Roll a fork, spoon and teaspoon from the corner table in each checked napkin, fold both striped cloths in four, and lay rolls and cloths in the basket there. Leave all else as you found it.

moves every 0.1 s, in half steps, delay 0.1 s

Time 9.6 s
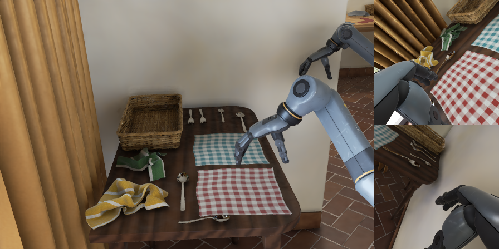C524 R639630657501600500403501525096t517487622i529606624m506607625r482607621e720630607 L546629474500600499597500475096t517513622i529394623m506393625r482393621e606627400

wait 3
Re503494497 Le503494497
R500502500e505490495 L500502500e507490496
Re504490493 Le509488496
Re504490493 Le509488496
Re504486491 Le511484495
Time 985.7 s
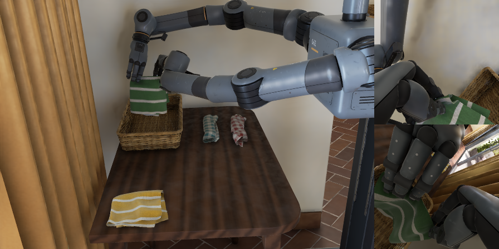C524 R447609605468593516503518402000t515536623i524552625m506554625r487548621e544555617 L471609605457576548501554416000t516464624i524448625m506450626r487452621e542586492

R496550519506502501500e495520494 L498548520504500502500e522524538
R497552512506500501500e496518496 L498550514e526522537
R499534508e498512496 L499532508e519510526
L500510502
hold
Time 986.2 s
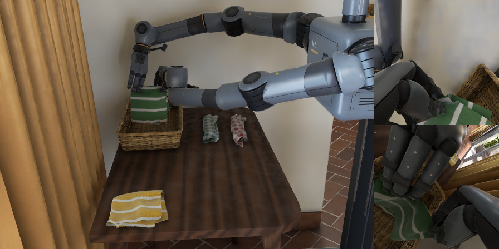C524 R446620609467593519504521402000t515536623i524552625m506554625r487548621e543559616 L471620609457575550501555417000t516464624i524448625m506450626r487452621e546590500

hold
hold
hold
R500500500
L502500500
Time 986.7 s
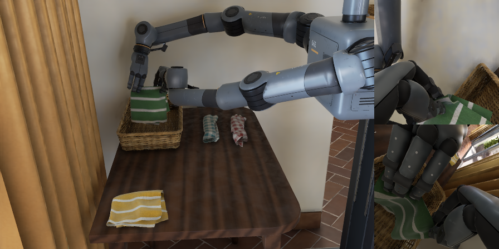C524 R446620609467592519503522402000t515536623i524552625m506554625r487548621e543559616 L471620609457575550501555417000t516464624i524448625m506450626r487452621e546590500

hold
hold
hold
hold
hold
hold
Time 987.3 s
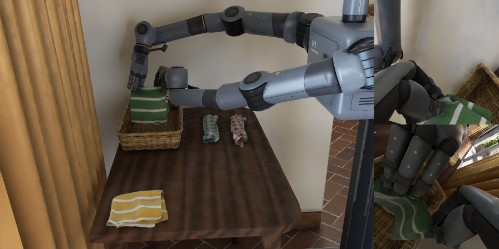C524 R446620609467592519503522402000t515536623i524552625m506554625r487548621e543559616 L471620609457575550501555417000t516464624i524448625m506450626r487452621e546590499

hold
hold
L500498500
L500498500502500500500e493494491
Le488490485
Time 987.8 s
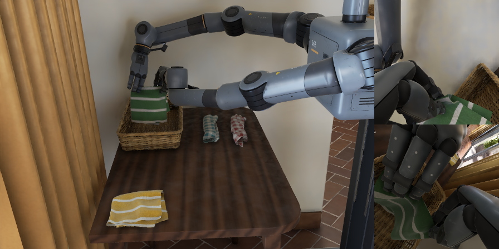C524 R446620609467592519503522402000t515536623i524552625m506554625r487548621e543559616 L471620609457575550501556417000t516464624i524448625m506450626r487452621e546589499

Le488488485
L500498500e488484487
L498498498500498502500e489486489
Le491488489
Le489486491
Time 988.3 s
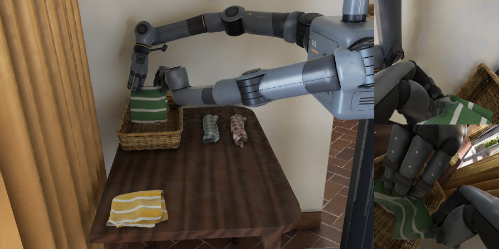C524 R446620609467592519503522402000t515536623i524552625m506554625r487548621e543559616 L471620609456575550501556417000t516464624i524448625m506450626r487452621e543586496

hold
Le491486495
hold
L500498500e493484495
Le493482495
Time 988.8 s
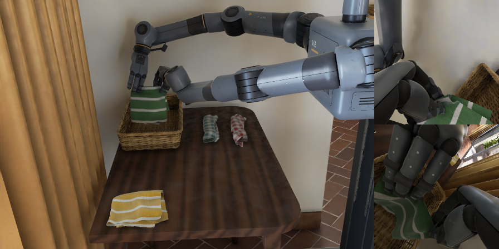C524 R446620609467592519503522402000t515536623i524552625m506554625r487548621e543559616 L471620609456575550501556417000t516464624i524448625m506450626r487452621e541582494

L500498500
Le496486498
L498498498e498486496
Le498490498
L500500498502498500500e495492494
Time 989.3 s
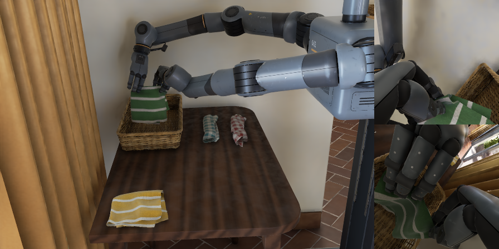C524 R446620609467592519503522402000t515536623i524552625m506554625r487548621e543559616 L471620609457575550501556417000t516464624i524448625m506450626r487452621e540579494

R500506500 L500506500e498494498
R500522498502500500500 L502522500e503502508
R500536498504500500500 L498532498e508510513
R500538496504500500500 L498536498
R499534494504500500500 L500534496498500500500
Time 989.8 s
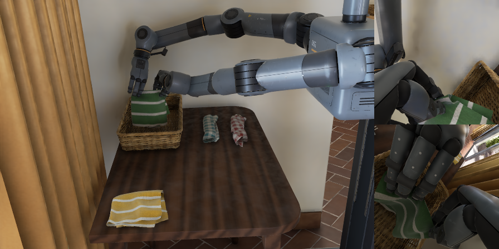C524 R446626609467592521503523403000t515536623i524552625m506554625r487548621e543561616 L471625609457575550501556417000t516464624i524448625m506450626r487452621e540579494

R501528490 L501528492496500500500
R502522486 L500522486496500500500
R501520476 L501520476494500501500
R501518470 L501518470494500501500
R500518464 L500518464494500499500
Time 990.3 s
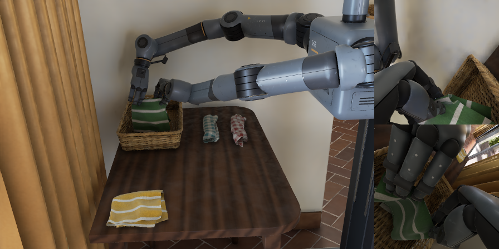C524 R447633605467592522503525403000t515536623i524552625m506554625r487548621e542564615 L471632605456577547501553415000t516464624i524448625m506450626r487452621e541582493

R500518462 L502518464492500499500
R502518466 L502518468492500499500
R503520470498500500500 L503520470490500499500
R501522474496500500500 L501522472488500499500
R499524474494500501500 L501522476486500500500
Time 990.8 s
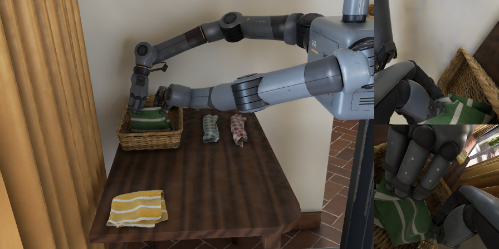C524 R447639595468592521503523403000t515536623i524552625m506554625r487548621e541565613 L471639595457581540501545410000t516464624i524448625m506450626r487452621e538585483

R499524476494500501500 L499524476486500500500
R501526476494500501500 L501524478486500500500
R501526476494500501500 L499524476486500502500
R501526476494500501500 L499524476486500502500
R501526476494500501500 L501526476486500500500
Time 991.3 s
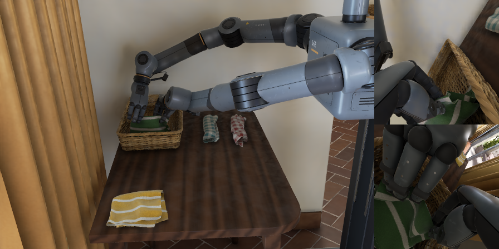C524 R447645588467593516503518402000t515536623i524552625m506554625r487548621e540569612 L471645588456585530501533406000t516464624i524448625m506450626r487452621e537584481

R499526476492500501500 L501524478486500500500
R499526478490500499500 L499526478484498500500
R502528480488500499500 L500526480482498500500
R502528480488500501500 L500526480482500500500e501494508
R500522482490500501500 L500520482486500500500e500502504
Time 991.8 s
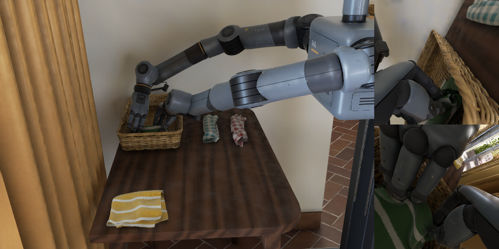C524 R447653582468594508503509400000t515536623i524552625m506554625r487548621e540576609 L471652582456589516501519402000t516464624i524448625m506450626r487452621e537582481

R501512490 L501510492e500504502
Le500502502
Lt506466484
hold
hold
R502504500496500500500 L498508504494500499500
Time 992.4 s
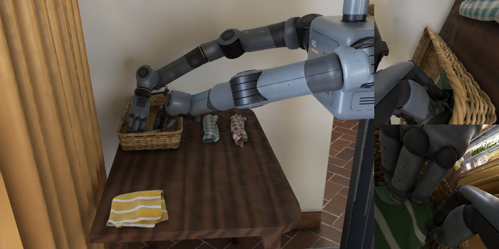C524 R447655580467594505503506400000t515536623i524552625m506554625r487548621e540579608 L471655580457589512501514401000t515462624i524448625m506449626r487452621e537583481

R504510500490500499500 L499512510488500497500
R504512504488500499500 L500512514486500498500
R502510502488500499500 L499512512488500499500
R500508500490500501500 L499510506492500499500
R500508498494500501500 L498510500
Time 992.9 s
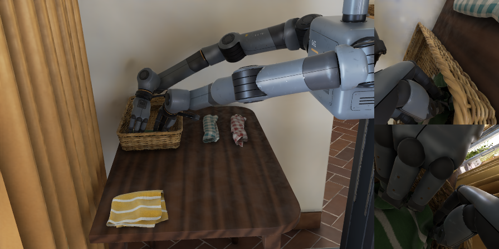C524 R448657580468595497503498400000t515536623i524552625m506554625r487548621e540583608 L471658582458591504501505400000t515462624i524448625m506449626r487452621e539582490

R502508498 L500510498498498500500
R500506498 L500508500
R500506498498500500500 L500508502498500500500
L500506500
L500504500498500500500
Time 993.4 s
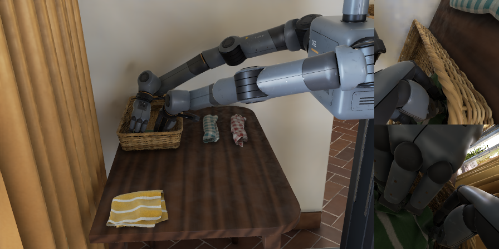C524 R448659579467594494503494400000t515536623i524552625m506554625r487548621e541586606 L471660583459591502502502400000t515462624i524449625m506449626r487452621e541583493

hold
R500502500
hold
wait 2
L500504502t505471487i499515493m500509494r500498500
L500504504502500498500t503488495i500498499m500496498r499489501
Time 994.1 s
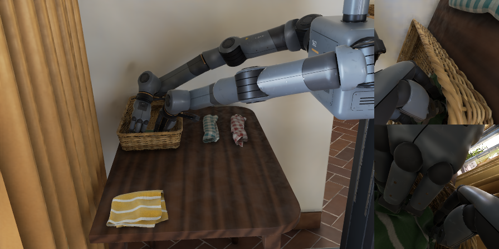C524 R448660579467594493503494400000t515536623i524552625m506554625r487548621e541586606 L471660583458591501502502400000t515462624i524449625m506449626r487452621e541584494

L501504506504500498500t502509500i501486500m500487500r498477502
L499504506t502518501i502481501m500485500r499484500
L499504506502500498500t501521501i502482500m500487499
L501504506502500498500t500511500i502483499m500490499r499494498
L503504506502500498500i501487499
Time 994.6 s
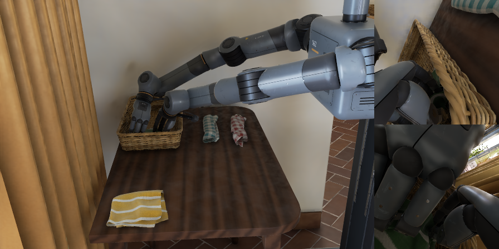C524 R448659579467594493503494400000t515536623i524552625m506554625r487548621e541586606 L471661584460592503502504400032t517479624i526430624m506431624r486432621e543585496

L501502506502500498500i501490500
L499502506502500500500t500499500
L499502508502500500500i500498500
L501500508502500498500i500500501
L501500506502500498500i500502501
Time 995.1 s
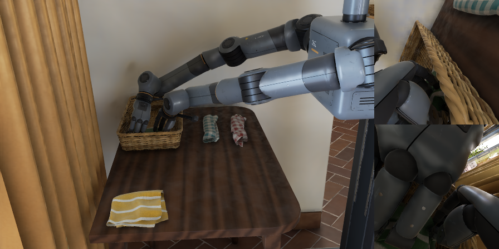C524 R448660579467594493503494400000t515536623i524551625m506554625r487548621e541586606 L471661586462592505502506400037t517478624i526422624m506428624r485428621e545586499

Li500503501
Li500503500
Li500503500
Li500503500
Li500503500
hold
Li500502500
R500504500498500498500 Li500502500
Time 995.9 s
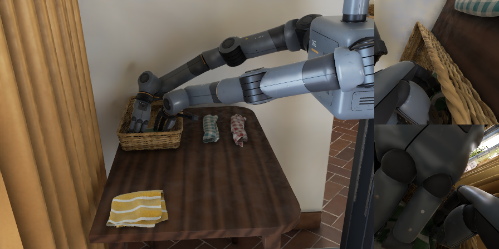C524 R448660579467594493503494400000t515536623i524551625m506554625r487548621e541586606 L471661587462592506502507400034t517478624i526427625m506428624r485428621e546587500

R500508500
R500510500498500498500
R498508502496500498500
R500510502
R500510502498500498500
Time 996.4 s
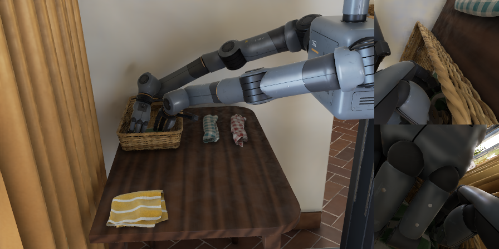C524 R448661579469595491503491400000t515536623i524551625m506554625r487548621e540589602 L471661587462592506502507400034t517478624i526428625m506428624r485428621e546587500

L498502500
R500510500
hold
hold
R500510502t505530487
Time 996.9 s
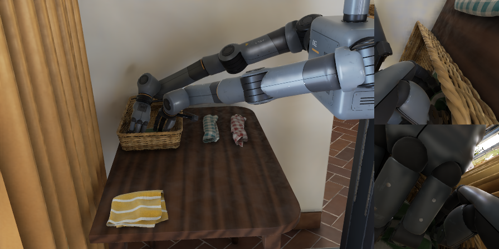C524 R448661579469595490503490401000t515536623i524551625m506554625r487548621e540591599 L471661586462592506502507400034t517478624i526429625m506428624r485428621e546587501

R501510506t504520492i499490496m500496497r499506501
R501510508t502499499i501508500m500509499r499515501 Li500499500
R501510508t501485500i502518500m500517500r498523500
R501510508t501481501i502521499m500514499r499516499
R501508506t501480501i502520499m500512500
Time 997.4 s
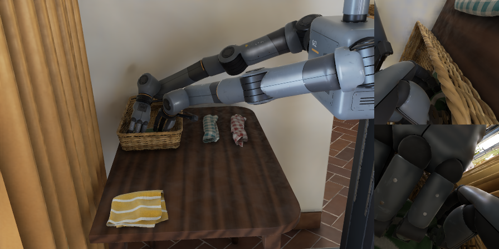C524 R448662581469595490503490401015t516533622i525562625m506566625r486566622e539592598 L471661587462592506502507400034t517478624i526429625m506428624r485428621e546587501

R501508508t502482501i501509499m500505500r499506499
R501508508t502485501i500501500
R501510510t503488501r500503500
R501510510e501498510 Le498498496
R503510510e501492512
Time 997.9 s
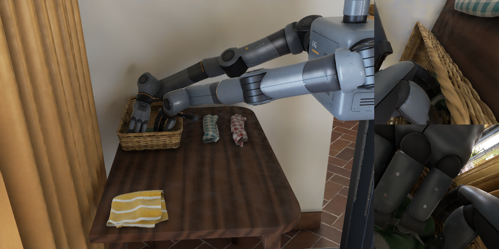C524 R447661582469595490503490401040t516518622i526574624m506574625r485574621e539594596 L471661586462592506502507400034t517478624i526428625m506428624r485428621e545587500

R503510510t503493501e503492510
R503512508t503495501e501496508 L500502500500500500500
R503512508t503496501e501496506 L498502500
Rt503497502
hold
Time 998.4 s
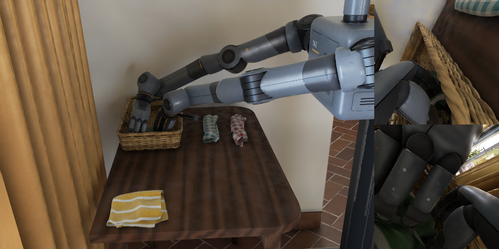C524 R447661584469595491503491400040t517517623i526574624m506574625r485574621e539592598 L471661586462592506502507400034t517478624i526428625m506428624r485428621e545586500

R504512504t503497501
Rt503497501
hold
hold
R506512501 L498498502
L500494502
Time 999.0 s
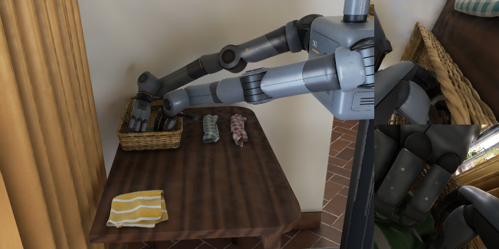C524 R447661584469595491503491400038t517519624i526574624m506574625r485574621e539591598 L471661587462592506501507400034t517478624i526428625m506428624r485428621e546587500

R508510501t502497500 L500488502
R508504501e506500513 L502482502e484484480
R506500501e505494524 L506476501
R504492504e504482532 L506474499
R502486502t503499500e503476528 L504464498
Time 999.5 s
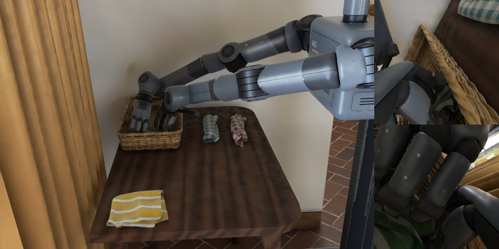C524 R448660584469595491503491400040t517517624i526574624m506574625r485574621e540590600 L472656587462592506502507400034t517478624i526428625m506428624r485428621e542583496

R502482500e503478522 L507456493502500500500
R504478498t499502500 L513436486504500500500
R504478498t498503499 L514420478
R502480500 L513426470504500498500
R502478502 L514444466504500498500
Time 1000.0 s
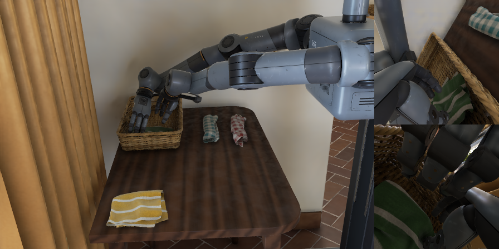C524 R449656584470595490503491400038t518519624i526574624m506574625r485574621e540584607 L474639583461592507502509400034t517478624i526428625m506428624r485428621e535571484

R503472506502500500500t499500500 L512468462506498495500
R505464509504500498500 L510484461505496493500
R506456513504498498500 L511494454505496493500
R508454519504498498500 L510496448503496494500e498488444
R509454525506500497500 L507498441503494494500e499486442
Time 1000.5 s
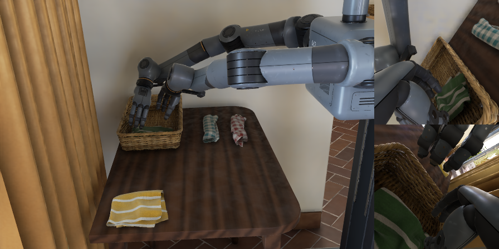C524 R450646587471595492503493400038t517519623i526574624m506574625r485574621e541576612 L477632572465593511505514401034t517478624i526428625m506428624r485428621e533565468

R509456529 L507496435505494493500
R510464531504500498500 L506498429505496493500
R509476529506500497500 L505498425505496493500
R508486531508500497500 L505498419505494493500
R510492535508500497500 L504498413503494494500
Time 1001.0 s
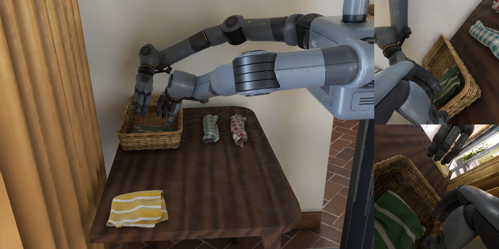C524 R452637595473596497503498400038t517519623i526574624m506574625r485574621e544568617 L479631553469594514511518402034t517478624i526428625m506428624r485428621e534563450

R511494539508500497500 L503498407503494494500
R511496543510500497500 L503498403505494493500e530474432
R511498547510500497500 L502500397505494493500
R509498545508500497500 L503500401503496494500
R505500528 L503500439502498496500
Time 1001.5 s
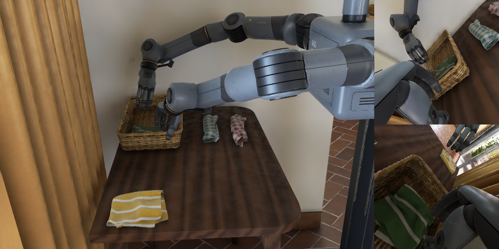C524 R455636607475597505503506400038t517519623i526574624m506574625r485574621e545566619 L480631526473595516517521404034t517478624i526428625m506428624r485428621e543558430

R503500508502500500500 L500500482
hold
L498500502
hold
hold
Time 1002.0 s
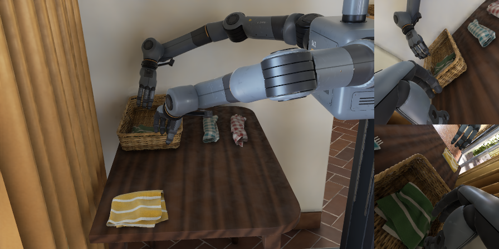C524 R455636609476597506503507400038t517519623i526574624m506574625r485574621e546566620 L480631522475595517518521404034t517478624i526428625m506428624r485428621e546557425

R500500500
R507514491498500496500t500494500i501506500m500507500r499506500
R521538473495500491500t500490500i501510500m500511500r499510500
R531554458492500487500m500509500
R535556456492500487500
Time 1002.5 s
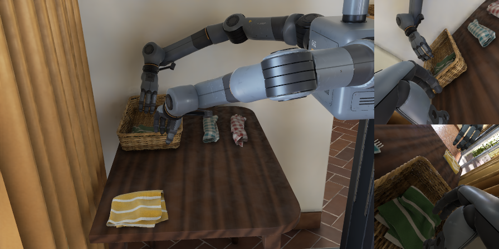C524 R459641605480598504503505400053t516513623i527581624m506582625r484581621e546567620 L480631522475595517518521404034t517478624i526428625m506428624r485428621e546557425

R535558456492500487500
R535558456490500487500
R528544465493500489500
R512520484
hold
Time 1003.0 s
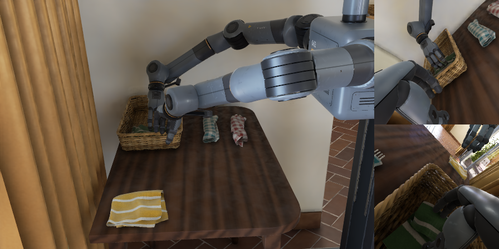C524 R467655594491600497503498400058t516510623i527584624m506584625r484584621e546573620 L480631522475595517518521404034t517478624i526428625m506428624r485428621e546557425

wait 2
R500500500
R500504498
R500510498
R500514498
R500516498
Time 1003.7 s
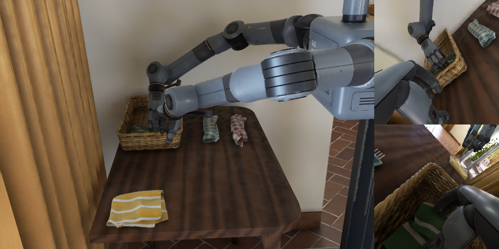C524 R467656594491600497503498400058t516510623i527584624m506584625r484584621e546574619 L480631522475595517518521404034t517478624i526428625m506428624r485428621e546557425

R500518498
R500516500
R500516500
R502516498
R502512498
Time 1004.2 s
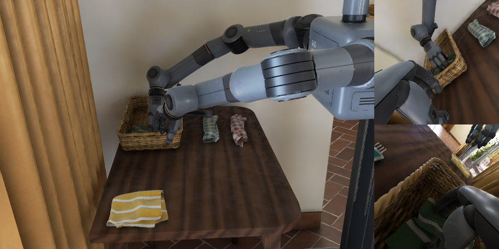C524 R467661594491600497503497400058t516510623i527584624m506584625r484584621e545577618 L480631522475595517518521404034t517478624i526428625m506428624r485428621e546557425

R502508500
hold
Rt501501501
hold
R500508504t501497501i500505501m500505500r500505500
R501508506t501489500i501510501m500512500r499511500
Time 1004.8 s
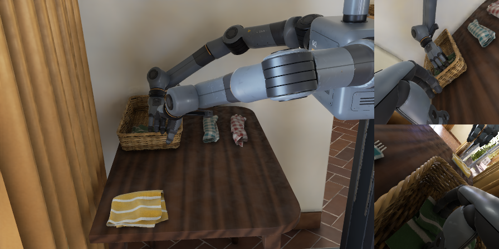C524 R467661594491600498503498400060t517509624i527585625m506585625r484585621e545578617 L480631521475595517518522404034t517478624i526428625m506428624r485428621e546557425

R501508508t501485499i501511500m500516499r499512500
R501510508t501485499m500509500
R501508508t501489498m500502500r500503500
R501506508m500498500
R501506508t501504501i500498500m500499500r500496500
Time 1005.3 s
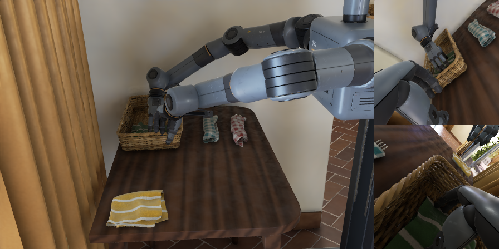C524 R467662595491600498503498400088t517493623i528596625m506598624r483597621e545578617 L480631521475595517518521404034t517478624i526428625m506428624r485428621e546557425

R501504508t500513502i500494500m500497500r501494500
R501504508t500516502i499492501m500496500
R501506506t500511501i500496500m500497500r500497500
R502508502m500498500r500497500
R502508500t501504500r500496500
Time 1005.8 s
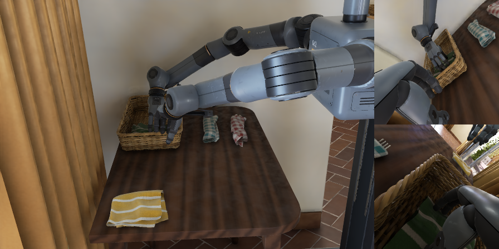C524 R467661597491600498503499400074t516501624i527589625m506594624r483591621e545579617 L480631522475595517518521404034t517478624i526428625m506428624r485428621e546557425

Rt501503500
Rt501502500m500499500r500497500
hold
Rt501502500r500498500
hold
Rt501501500i500501500r500501500
R502506502t501497501i501506501m500504501r499506501
R501506506500500498500t501493500i501509500m500508500r499511500
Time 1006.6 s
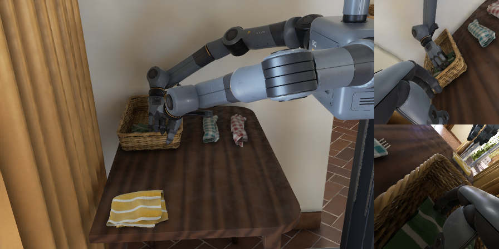C524 R467661597491600498503499400075t516500623i528590625m506593624r484588621e545579617 L480631521475595517518522404034t517478624i526428625m506428624r485428621e546557425

R501506508t501492500i501509500m500508500r499511500
R501506506502500500500t501493499r499509499
R501504508t501495499i500503500
R501502508502500500500
R501502506
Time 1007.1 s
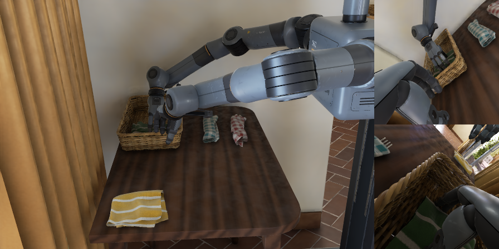C524 R467662598491600500503500400094t517491623i529602625m506602625r482602621e545579617 L480631521475595517518521404034t517478624i526428625m506428624r485428621e546557425

R500502504
Ri500499500
R500502502
hold
Rt501500500i500501499
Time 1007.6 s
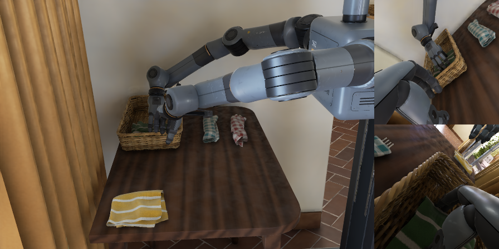C524 R467662599491600500503501400094t517490623i528599626m506602625r482602621e545579617 L480631521475595517518521404034t517478624i526428625m506428624r485428621e546557425

Rt500501500i500502498
R500504502502500500500i500503498
R500496500t500508501i500498499m500495500r501494500
R500482500t500513501i499492499m500489500r501488500
R500474500t500514500m500488500r501487500
R500476500t500509500i499492499m500490500r501494500
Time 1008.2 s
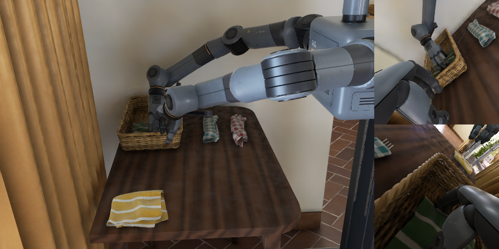C524 R467659599492600501503501400076t517501624i528593625m506594625r483593621e546576618 L480631522475595517518521404034t517478624i526428625m506428624r485428621e546557425

R500482500500506500500i500496500m500495500r500496500
R498490500498520500500t500506500m500499500r500495500e512478519
R496496502498530498500t500517499i499493500m500497499r501494500e514480520
R496498504498532498500t500503500i500497500m500498500r500499500
R494498505498530498500t500494500i500500499m500499500r500502500
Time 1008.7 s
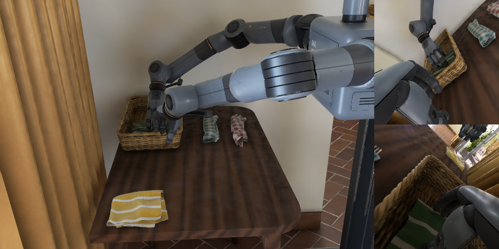C524 R466656599492600502490501401057t517513624i527586625m506587624r484585621e548572622 L480631522475595517518521404034t517478624i526428625m506428624r485428621e546557425

R493498507498530498500i500502500m500501500
R491498507498532500500m500501500
R489498507498532500500
R489498509498532500500
R489498509498530498500
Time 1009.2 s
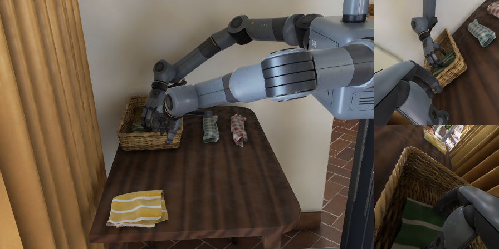C524 R464656601494600502461499408062t517507624i527586625m506586624r484586621e551569626 L480631522475595517518521404034t517478624i526428625m506428624r485428621e546557425

R489498509498530498500
R489500509498532500500
R489500509498532500500
R489498509498532498500
R491498505498530498500
